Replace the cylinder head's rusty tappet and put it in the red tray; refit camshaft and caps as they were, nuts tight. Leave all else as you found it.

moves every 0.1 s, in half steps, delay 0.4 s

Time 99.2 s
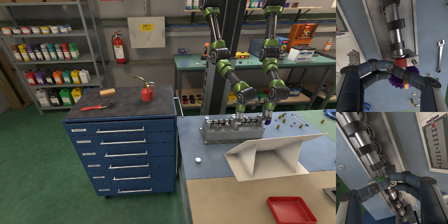C533 R610659468500600500475500403002t500489627i512505630m488510631e583570528 L656659471500600500526500597002t500508629i512487630m488493630e667570533

R500496500499650497500t500498500i500503500 L500498500499646497500t500501500i500499500
R503498499497650496500t500501500 L501498498499646497500
R502498496499650497500t500502502i500497501m500496500 L501500498498644499500t500495500i500504500m500504500
R505500496496642498500i500496501m500495500 L501500498498638499500i500505500m500505500
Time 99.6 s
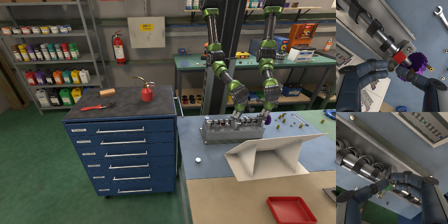C533 R610658468499600500421499439008t500485627i512508630m488513631e577576538 L656658470499600500580501560015t500517629i512485630m488485630e665573539

R505500496496634498500t500498502m500495500 L499504497498630499500t500495500m500506500
R504500497495600497500i500496500m500495500 L499504497497598501500t500495500i500505500m500505500
R503498499t500501500i500499500m500499500 L498502499t500495500i500499500m500506500
R503498499496516498500t500504498i500498498m500498498 L500502500497516501500t500495500i500499500m500506500
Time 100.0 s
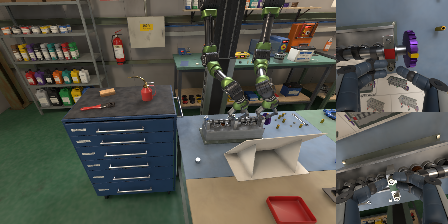C533 R609659467499600501402498522011t500484628i512510630m488515631e574582553 L656658470500600501597501477016t500517630i512484630m488484631e667580552

R504498497498498499500t500508496i500496497m500496497 L500502500497496501500t500499499i500501500m500501499
R504496497500468500500t500509495i500494496m500493496 L502500501500466500500t500496497i500504499m500502498
R504496500500430500500 L503500504499428502500t500494495i500507497m500504496
R504494500498394499500t500507497i500494497 L504498505499392502500t500491494i500509497m500507496
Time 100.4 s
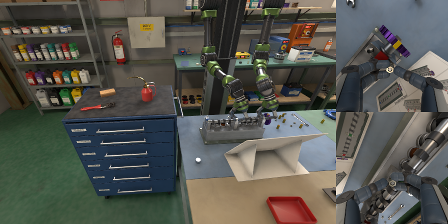C533 R609659467500600501434499575008t500483629i512506631m488511631e573584561 L656658469500600501566500424005t500511630i512488631m488490631e671583562

R505494503499372497500m500493496 L504498505500370500500i500508497m500507496
R504494505499360497500m500492496 L503498506500358500500
R503494506501356498500i500494497 L502498508501354498500
R502496508501354498500t500507496 L502498508501354498500
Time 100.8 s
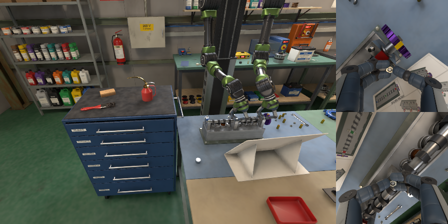C533 R609659467499600501423499564002t500488627i512505629m488510630e574584559 L656659469500600500576500436003t500509629i512488630m488491631e670583560

R500496509501354498500 L501498507501354498500
R500496509503354499500 L499498506503352499500
R498498508502356501500 L497500505503352499500
R498498508502376501500i500496497 L497500505503372499500t500492495i500506498m500505497
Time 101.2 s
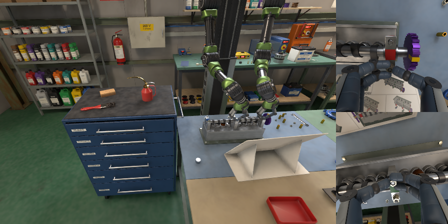C533 R610659467499600499401499490001t500489628i512504629m488510631e575581548 L657659470499600499600501509001t500509629i512489630m488493630e666578548

R497498505503424499500t500502499i500502500m500497498 L498500504503420499500t500497497i500503499m500500498
R497496505503488499500t500497501i500510501m500503499 L501498503501484498500t500504500i500498501m500494500
R498494504500558500500t500494502i500513502m500505500 L502496501500556500500t500508501i500495502m500491501
R497494501500610500500t500493502i500513501m500505500 L502494501500608500500t500508501i500494502m500491501
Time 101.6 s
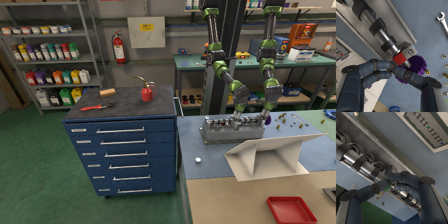C533 R610659468500600499444499417000t500489628i512502629m488510631e580574533 L656659471499600499557501582001t500509629i512489629m488493630e666571535

R498494499498638499500i500510501m500504500 L502494501500636500500i500494502m500494501
R501496498499648497500t500498501i500505500m500502500 L502496501501644498500t500502500m500498500
R503496499499650497500i500501500 L502498501499646497500i500499500
R504496497499650497500i500498500 L501498498499646497500t500499500
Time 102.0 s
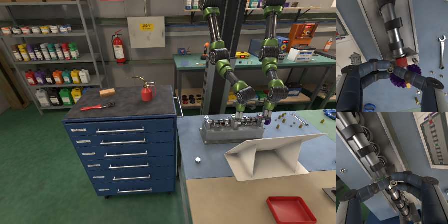C533 R610659468500600500469500405004t500488628i512507630m488512631e582571530 L656659471500600500532500595005t500511629i512489629m488490629e667570533

R502498496498650499500 L501498498498646499500
R504498497496646498500t500506500i500495500m500495500 L499498497498642499500t500495500i500505500m500505500
R504498497496638498500i500495500 L499502497498636499500t500495500
R504498497495626497500i500495500m500495500 L499502497497624501500t500495500i500505500m500505500
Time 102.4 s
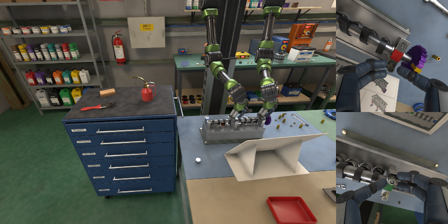C533 R609658468499600500407499464018t500482630i512518631m488516631e576579543 L656658470499600500594501535018t500518630i512483631m488483631e665575543

R502500496496588495500t500500499i500495500m500495500 L498502499497584501500t500495500m500505500
R500500500496544495500i500495500m500497500 L498502499t500495500i500501499m500505500
R501498498496510498500i500495500m500500499 L497500501497508501500t500495500m500505500
R504498497498492499500i500495500 L500500500497490501500t500499499i500503498m500501499
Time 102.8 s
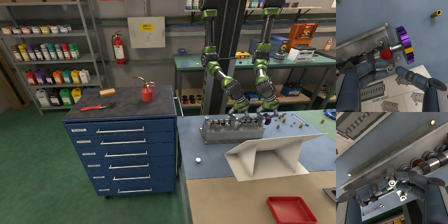C533 R609659467498600502412498547011t500486630i512514631m488513631e574583557 L656658469500600501588501452011t500514630i512486631m488486631e668581557

R504498497500458500500t500502499i500499499m500498499 L502498501500456500500t500496496i500506497m500503497
R504496502500418500500t500504498i500499498m500495498 L504498502500418500500t500493494i500509496m500505496
R504496502500384500500t500505498i500498498 L504498505500384500500t500491494i500509496m500507496
R504496505498366499500t500504498m500495498 L504496505498366499500t500492495
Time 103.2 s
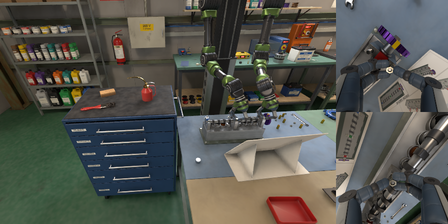C533 R609659467500600500434500576007t500486629i512508631m488511631e573584561 L656659469500600501565500424004t500510630i512486631m488490631e671583562

R504494505499358497500t500504498i500497498 L503496506500358500500
R503496506501354498500t500504498m500495498 L502498508501354498500i500509496
R501496507501354498500t500505497i500496498 L502498508501354498500
R500496509503354499500m500494497 L501498507501354498500
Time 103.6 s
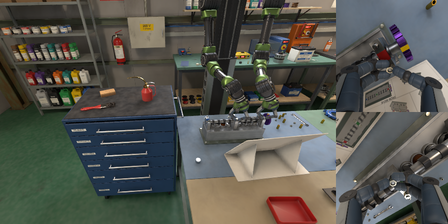C533 R609659467499600500411499545004t500488629i512508630m488510631e574583557 L657659469499600500589501454003t500509628i512487631m488491630e668581557

R498498508503354499500t500506497i500496498 L499498506503354499500
R497498505502356501500 L495498504503354499500
R497498505503386499500t500507496i500495497m500493496 L496498503503382499500
R498498504503432499500 L496498503503430499500
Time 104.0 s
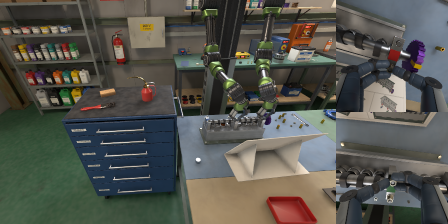C533 R610659467499600499407499463003t500488628i512507630m488510631e576579543 L657659470499600499593501537003t500509629i512487631m488491630e665575543

R498498504t500508495m500492496
Rt500507496
Rt500508495i500495497
Rt500507496
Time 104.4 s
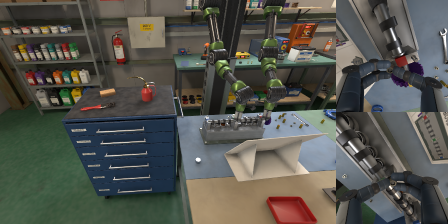C533 R610659468500600499465499406003t500488628i512507630m488510630e582571530 L656659471500600499536501593002t500509628i512489630m488492630e667570533

R498498504500504500500t500504498i500498499m500496498 L499498502t500496498i500503499m500502499
R500498504500508500500t500499500i500501500m500499500 L499498502500506500500t500501500i500500501m500499500
R500496504500540500500t500498500i500502500m500502500 L500498500500528500500t500502500i500498500m500498500
R499494502498584499500t500497500i500503500m500503500 L501496498500560500500t500503500i500497500m500497500
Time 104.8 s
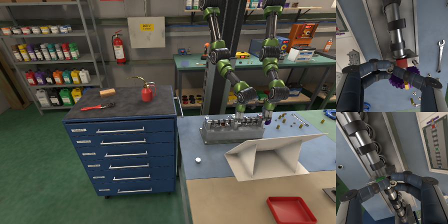C533 R610659468500600500477500403002t500489628i512507630m488510630e583570528 L656659471500600500524500597002t500509628i512489630m488492630e667569532

R498494499498624499500t500496500i500504500m500504500 L501494498500588500500t500503500i500495500m500496500
R498494499498642499500t500498500i500504500m500503499 L500494500500600500500t500502500i500497500
R500494500499648497500i500503500 L501498503500604500500i500505500m500504501
R503496499499650497500 L501500503500604500500i500505500m500504501
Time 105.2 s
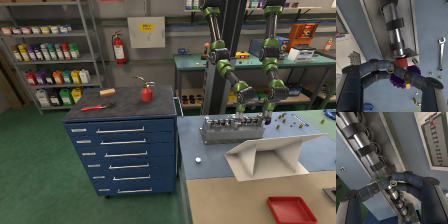C533 R610659468500600500466500406006t500487628i512508630m488512631e582570529 L656659471500600500533500595005t500511629i512488630m488491630e667569532

R502498496499650497500 L504502502500580500500i500505500
R502498496499650497500t500499501i500500501 L502502501i500501500m500505500
R502498496497644496500i500496501m500495501 L502502501498512499500t500497498i500503498m500502498
R504498497496638498500 L501500503498496499500t500493496i500506497m500504497
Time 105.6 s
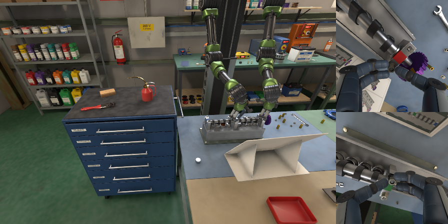C533 R609658468499600500409499459012t500484629i512512630m488515630e577578540 L656658470499600500580500561009t500514629i512487631m488490631e665572537

R504500497496618498500i500495500m500495500 L503500504498482499500t500491495i500507496m500505496
R505498498495574497500i500494500m500494500 L502498505500454500500t500494497
R504498502495532497500t500501499i500499499m500498499 L502498505500424500500
R503496499496504498500t500504498i500499498m500497498 L501498507500406500500t500494497i500507497m500505498
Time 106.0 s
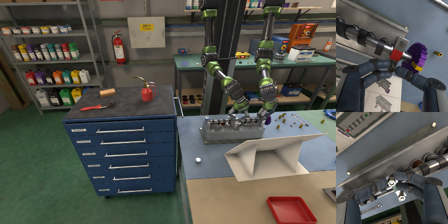C533 R609659467499600501410498543011t500483629i512511631m488514631e574583554 L656659470500600500593500537005t500513628i512488631m488493630e664574541

R504496497498482499500t500507496i500497497m500494496 L501498507500400500500t500495498i500506497m500504498
R505496498500446500500t500509495i500495496m500492495 L499498506502402501500t500496498i500505498
R506496501500408500500 L497498505502410501500t500495497i500506497
R505494503501378498500t500506497i500495498m500492496 L498498504502436501500t500494497i500507497m500505498
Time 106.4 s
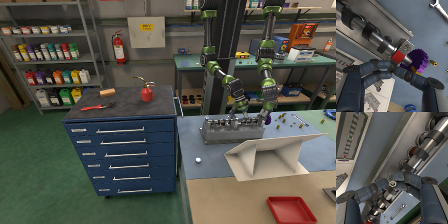C533 R609659467500600500435500576008t500484629i512507631m488511632e573584561 L656659470500600499578500563002t500511627i512489630m488494629e665573538

R504494505499362497500 Lt500495497i500506497m500504498
R504494505499356497500 Lt500494497i500507497
R503494506499356497500t500506497m500492496 Lt500495497i500506497
R502496508501356498500 Lt500496498m500503498
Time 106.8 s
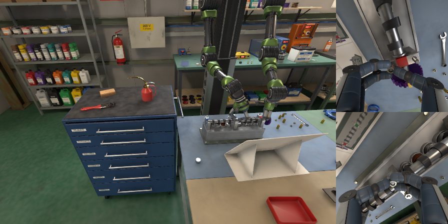C533 R609659467498600500413498549002t500488627i512505628m488510630e574584559 L656659470500600500532500595002t500511628i512489630m488494630e667569533

R500496509503356499500 Lt500495497
R498498508503354499500 Lt500496498i500505497
R497500505503360499500 Lm500502499
R497498505503398499500
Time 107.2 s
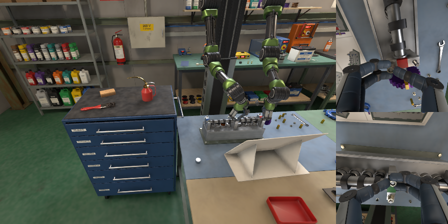C533 R610659467499600499406499467001t500488627i512504629m488510630e575580546 L656659471500600500524500597001t500510627i512490630m488495629e668569532

hold
Rt500505497i500498499m500492497
Rt500506497
R498500504500500500500i500497499m500491496
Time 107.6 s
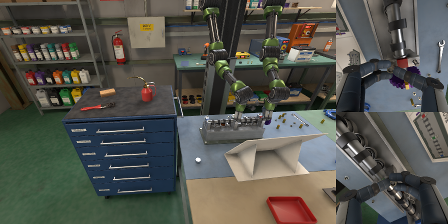C533 R610659468500600499463499407001t500489627i512503629m488510630e581572531 L656659471500600500524500597001t500510627i512489630m488495629e668569532

hold
hold
hold
hold
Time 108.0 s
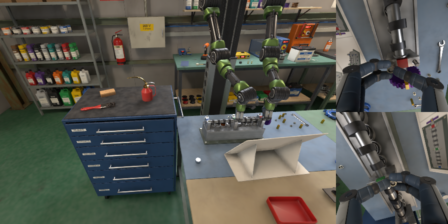C533 R610659468500600500477500403001t500489627i512503629m488510631e583570528 L656659471500600500524500597001t500510627i512489630m488495629e667569532

hold
L498498504
hold
Rt500507496
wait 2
R497498505500506500500t500504498i500499499m500495498 L498498504500504500500t500498499i500503498m500501499
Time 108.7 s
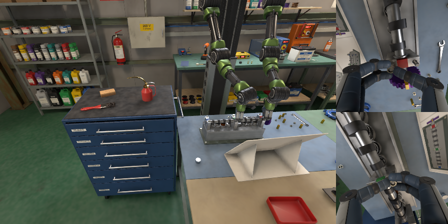C533 R610659468500600500477500403000t500489627i512502629m488510631e583570528 L656659471500600500524500597001t500510627i512489630m488495629e667569532

R497498505500518500500t500501500i500499500m500499500 L500498504500514500500t500499500i500501500m500501500
R498496504498558499500t500498500i500501500m500501500 L501496503500556500500t500501500i500499500m500499500
R499494502498602499500t500497500i500503500m500502500 L502494501498598499500t500503500i500497500m500497500
R497494501498634499500t500496500i500504500m500503500 L500494500498632499500t500504500i500496500m500496500
R497494501499646497500t500495500i500510500m500504499 L499494502498642499500t500504500i500496500m500496500
R500496500499648497500t500495501i500513501 L499494502499646497500m500497500
R500496500499650497500i500514501 L500496500499646497500t500501500m500494500
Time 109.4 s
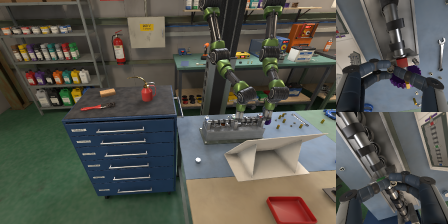C533 R610659468499600500467500405002t500488628i512503629m488511631e582571529 L656659470499600500533500594003t500511628i512489631m488494630e667569533

R504496497499650497500t500500501i500509501 L501498498499646497500t500501501m500495501
R504496497497648496500t500503501i500497501m500496500 L502498496498644499500t500498502i500505500m500504501
R505498496496642498500t500504501i500496501m500495500 L502500496498638499500t500497502m500504501
R503500495496634498500t500504500 L499502497497630501500t500496501i500505500
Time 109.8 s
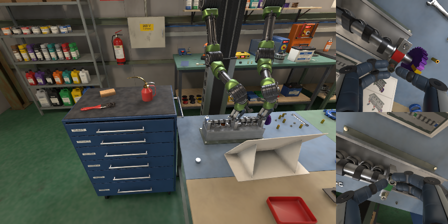C533 R609658468499600500415499448010t500484628i512508629m488514631e576578542 L656658470499600500586501551010t500515628i512485631m488490630e665575542

R505498496495600497500t500500501i500495500m500495500 L498504499496598500500t500495500i500506500m500505500
R503498499t500499500i500495500m500495500 Lt500494500i500501500m500505500
R503498499496516498500i500495500m500500499 L500504500497516501500t500499500m500502500
R502498496498498499500i500495500m500501499 L500502500499496502500t500498498i500502499m500501499
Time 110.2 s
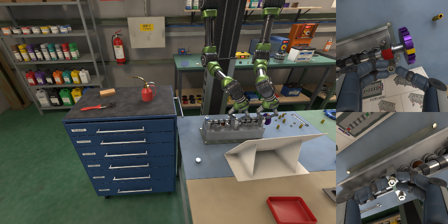C533 R609659467498600502409498541013t500484629i512515631m488513630e574583556 L656658469500600501591501458009t500515630i512487631m488490631e668581556

R504498497500468500500i500495500 L500502500499468502500t500496496i500504498m500502498
R503496499500430500500i500495500 L502500501499432502500t500494495i500505497m500503497
R504496502500396500500t500503499i500499499m500497499 L504500502499402502500i500505498m500504497
R505496503499376497500t500505497i500498497m500495498 L504498502500384500500
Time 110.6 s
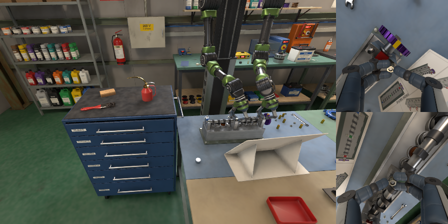C533 R609659467500600500434500576009t500484630i512510631m488510631e573584561 L656658469501600500565500424003t500511631i512488631m488493631e671583563

R503496506499370497500t500506496i500497496m500494497 L503498504500378500500m500505498
R503494506501368498500i500497497 L502498505500376500500i500504498
R501494507501368498500t500504499i500497499m500495498 L500498504500376500500t500494497
R502496508503366499500 L501498503502376501500
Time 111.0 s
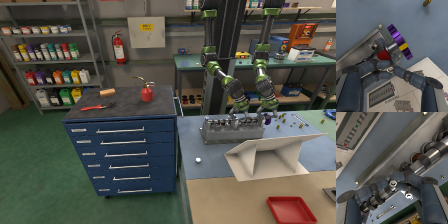C533 R609659467499600500414499550008t500484629i512507631m488512631e574584557 L656658469500600500585500447003t500510629i512489630m488492630e669582558

R501498507503366499500 L501498503503392499500i500499499
R499498506503368499500i500497499 L499496502503418499500
R497498505503386499500t500503499i500496498m500494497 L500494500501450498500i500501500
R497496505502416501500 L498490499500474500500
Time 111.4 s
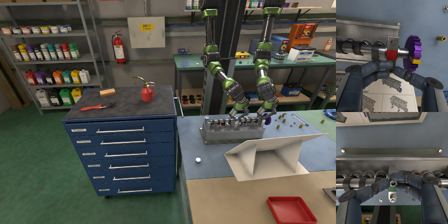C533 R610658467499600499403499475002t500488627i512506629m488510630e575580546 L656658470500600499599501515003t500510628i512493630m488488631e665577547

R498494504502450501500 L498482499
R498490504t500504498 L498476499
R498484504 L498470499
R498478504t500503499i500497499m500495497 L496468498
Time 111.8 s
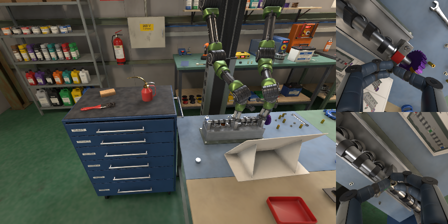C533 R610659468501600499448500414002t500489628i512506630m488510631e580573533 L657658471500600500578500562001t500510628i512494628m488490632e665573538

R498478504t500502500i500498499m500496498 L499478502t500498500
R501480503 Lt500498500i500501500m500503499
R502484501 Lt500498500
Lt500497499i500502499m500503499
